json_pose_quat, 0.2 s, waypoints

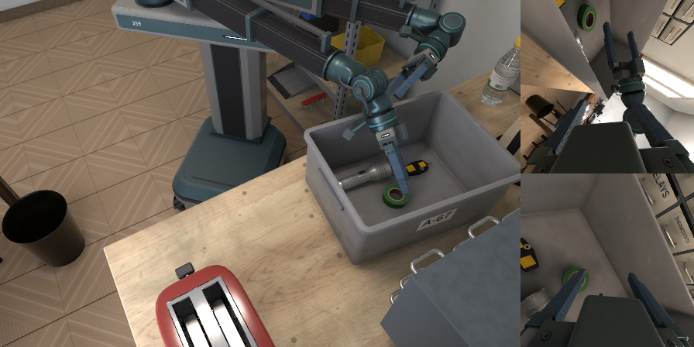R 587 701 111, 49 53 -70, 84 -7 53, 80. L 407 631 200, 82 -47 -32, 52 37 77, 80. Camera 1204 554 869, -58 -19 -79, -28 96 -3
{"right": {"position": [0.587, 0.701, 0.111], "rotation": [0.003, 0.621, 0.681, 0.388], "gripper": 0.080}, "left": {"position": [0.407, 0.631, 0.200], "rotation": [0.568, 0.548, 0.601, 0.124], "gripper": 0.080}}

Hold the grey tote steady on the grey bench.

{"right": {"position": [0.586, 0.700, 0.085], "rotation": [0.002, 0.620, 0.680, 0.392]}, "left": {"position": [0.407, 0.631, 0.175], "rotation": [0.572, 0.546, 0.599, 0.125]}}
